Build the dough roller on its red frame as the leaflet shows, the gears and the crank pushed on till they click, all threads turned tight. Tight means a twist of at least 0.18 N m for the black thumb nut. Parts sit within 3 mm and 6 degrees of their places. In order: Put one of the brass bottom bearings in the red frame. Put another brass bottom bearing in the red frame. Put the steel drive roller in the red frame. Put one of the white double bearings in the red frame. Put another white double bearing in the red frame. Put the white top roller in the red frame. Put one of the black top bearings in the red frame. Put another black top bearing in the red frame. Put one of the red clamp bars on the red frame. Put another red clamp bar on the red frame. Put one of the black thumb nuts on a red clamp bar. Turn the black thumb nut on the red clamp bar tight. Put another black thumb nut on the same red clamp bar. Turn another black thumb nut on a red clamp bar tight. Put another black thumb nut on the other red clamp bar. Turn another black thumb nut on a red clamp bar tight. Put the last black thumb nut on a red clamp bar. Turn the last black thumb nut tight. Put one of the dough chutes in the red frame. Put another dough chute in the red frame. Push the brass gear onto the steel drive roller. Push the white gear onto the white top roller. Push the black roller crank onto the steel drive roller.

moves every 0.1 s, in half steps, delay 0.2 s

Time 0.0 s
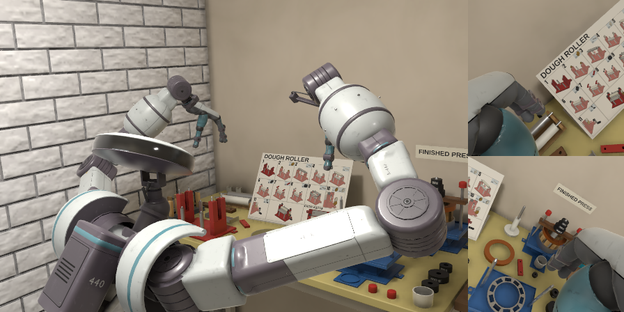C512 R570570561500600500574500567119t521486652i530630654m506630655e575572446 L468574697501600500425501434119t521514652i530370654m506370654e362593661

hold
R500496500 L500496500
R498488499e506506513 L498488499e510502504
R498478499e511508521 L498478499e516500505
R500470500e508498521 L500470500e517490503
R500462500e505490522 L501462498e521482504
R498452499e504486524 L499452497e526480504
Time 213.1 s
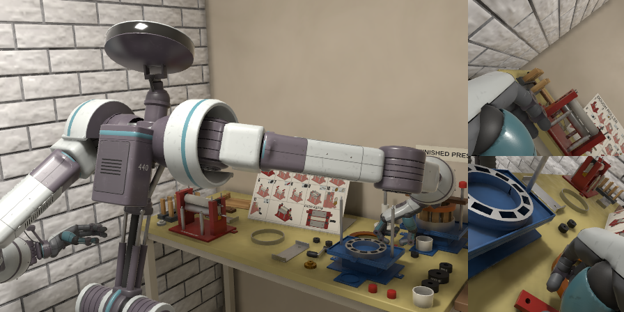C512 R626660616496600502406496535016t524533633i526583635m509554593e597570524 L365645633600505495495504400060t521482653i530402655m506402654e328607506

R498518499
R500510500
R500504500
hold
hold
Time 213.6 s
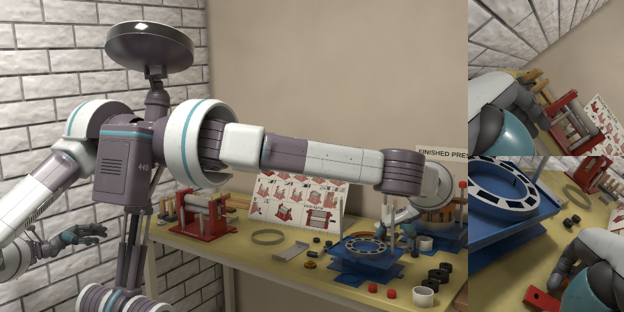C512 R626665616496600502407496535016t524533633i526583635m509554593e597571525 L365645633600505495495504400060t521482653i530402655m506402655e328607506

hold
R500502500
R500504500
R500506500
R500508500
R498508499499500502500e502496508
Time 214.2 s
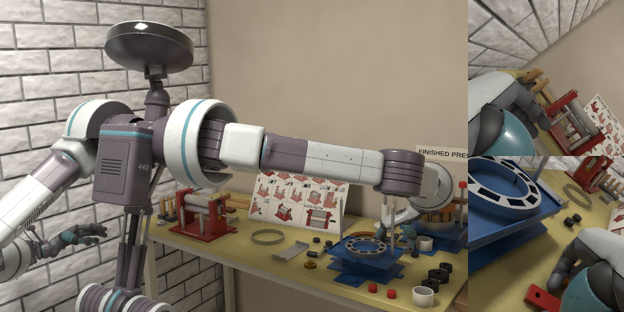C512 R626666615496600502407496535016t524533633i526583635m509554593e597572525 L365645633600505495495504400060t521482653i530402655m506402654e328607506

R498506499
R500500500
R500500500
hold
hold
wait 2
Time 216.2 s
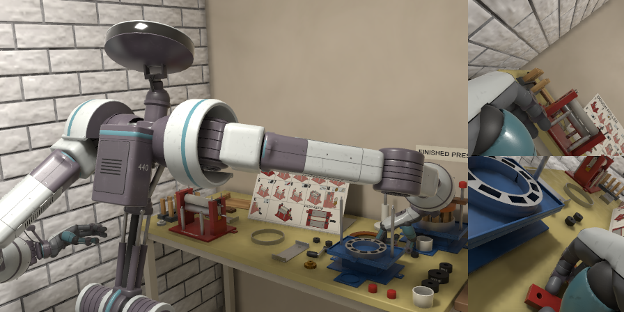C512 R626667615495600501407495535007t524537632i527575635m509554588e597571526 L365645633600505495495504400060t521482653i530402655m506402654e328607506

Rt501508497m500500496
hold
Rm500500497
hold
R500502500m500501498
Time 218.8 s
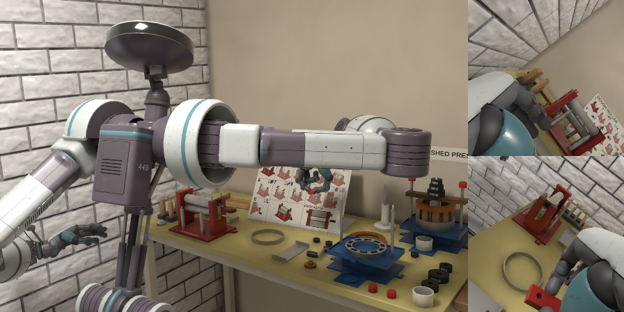C512 R555616641497600502416496554008t524537633i526575635m509556578e598557520 L365645633600505495495504400060t521482653i530402655m506402654e328607506

R385500544502508501500e506504570
R385500544502508501500e505506576
R384504543502508501500e501510585
R384500543503506502500e497508592
R384500543502506501500e494508600
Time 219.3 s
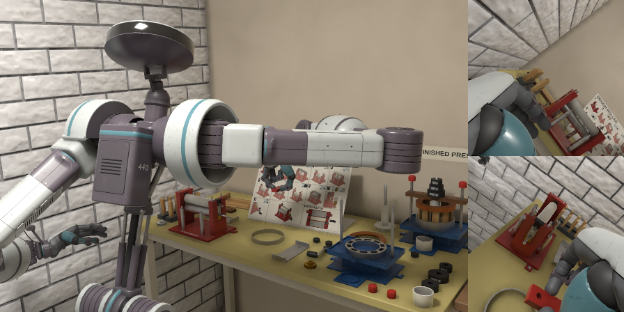C512 R524616652497600501420496560008t524537633i526575635m509556578e599559541 L365645633600505495495504400060t521482653i530402655m506402654e328607506

R384502543502506501500e487508608
R384502543502506501500e483508612
R384500543502506501500e473510615
R384502543502506501500e467512618
R393508540e462516611
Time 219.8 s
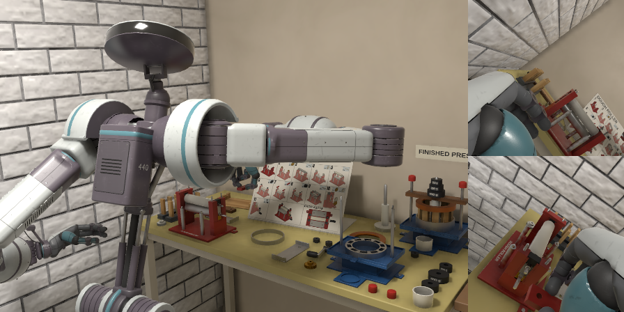C512 R493616663497600502424496565008t524537633i526575635m509556578e595561570 L366645633600505495495504400060t521482653i530402655m506402654e328607506

R408522535502502501500e461524593
R441528522e471524558
R475530510
R494524501
hold
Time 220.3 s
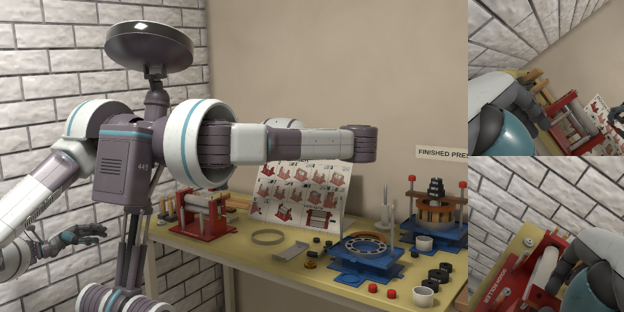C512 R470621672497600502425496567008t524537633i526575635m509556578e587566590 L365645633600505495495504400060t521482653i530402655m506402655e328607506

hold
hold
hold
hold
R503502499503502499500
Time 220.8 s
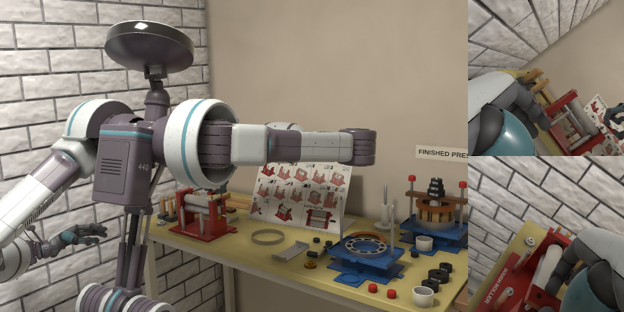C512 R470623672496600503425495566008t524537633i526575635m509556578e587567590 L365645633600505495495504400060t521482653i530402655m506402654e328607506

R503506499507504497500
R501508498508504495500
R499508497
R500510500
R502510501
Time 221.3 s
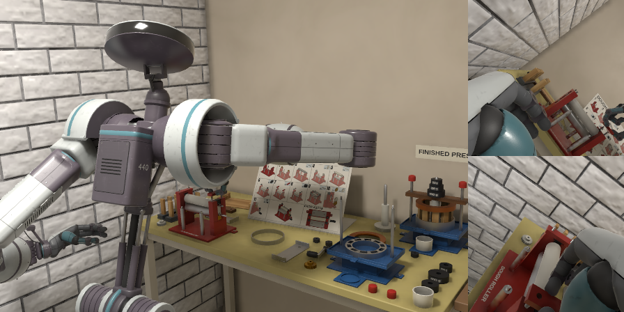C512 R470624672498600507427494568008t524537633i526575635m509556578e587568589 L365645633600505495495504400060t521482653i530402655m506402654e328607506

R500510500
R500510500
R500510500
R500510500
R500510500
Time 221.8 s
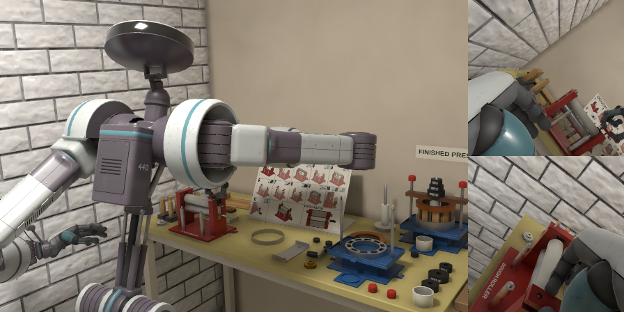C512 R470627672498600507427494568008t524537633i526575635m509556578e587570589 L365645633600505495495504400060t521482653i530402655m506402655e328607506

R500510500
R500506500
hold
hold
R500502500t501504498i501496498
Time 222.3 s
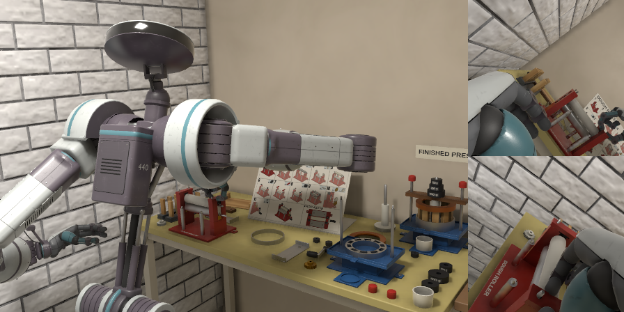C512 R470629672498600507427494568008t524537633i527575635m509556578e587571589 L365645633600505495495504400060t521482653i530402655m506402655e328607506

Rt500501500i500499500
Rt500499500i500501500
hold
Rt500499500i500501500
Rt500498500i500501500
Rt500495501i499504500
Rt500491501i499510499m500499506
Rt500495500m500497509
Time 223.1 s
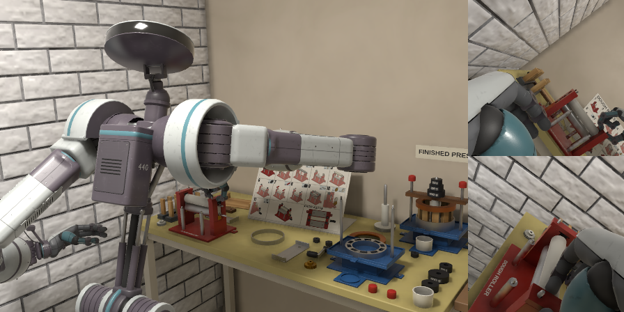C512 R470630672498600507427494568012t524535633i526578636m509556578e587572589 L365645633600505495495504400060t521482653i530402655m506402654e328607506

Rt500499500i500505500m500499510
Rm500500508
Ri500499500m500501505
Rt500501500m500500503
hold
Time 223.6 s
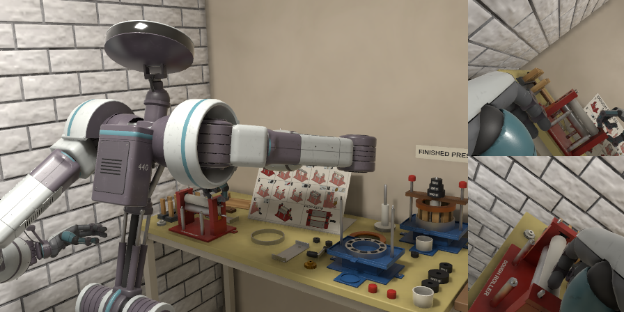C512 R470630672498600507427494568021t524529633i526587635m509554590e587572589 L365645633600505495495504400060t521482653i530402655m506402654e328607506

Rm500500501
R500492500
R500476500
R500460500e504470505
R498446499e504462505
R500444500e504464505
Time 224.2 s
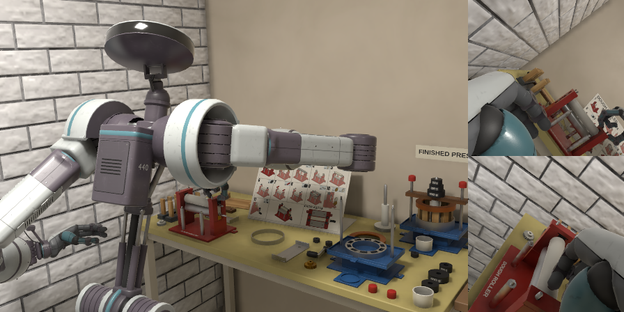C512 R470626672498600507427494568019t524530633i525586635m509554593e587568589 L366645633600505495495504400060t521482653i530402655m506402654e328607506

R500456500
R500474500
R500486500
R500496500
hold
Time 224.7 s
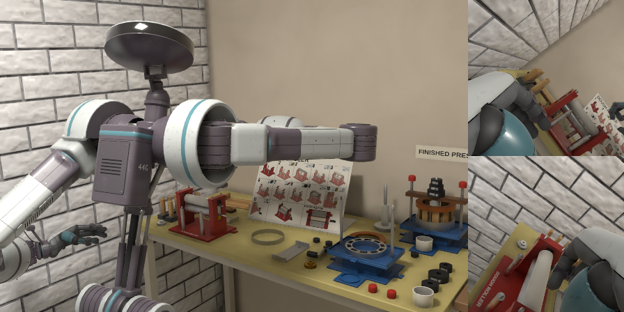C512 R470615672498600507427494568019t524530633i525586635m509554593e588562590 L365645633600505495495504400060t521482653i530402655m506402654e328607506

hold
Rt500499501i500501502m500500501
Rt500494509i500509512m499501512
Rt500479518i501525519m498514538
Rt501467518i506536515m499549556
Rt498464508i506531505m501565545
Rt497477500i507516499m502557521
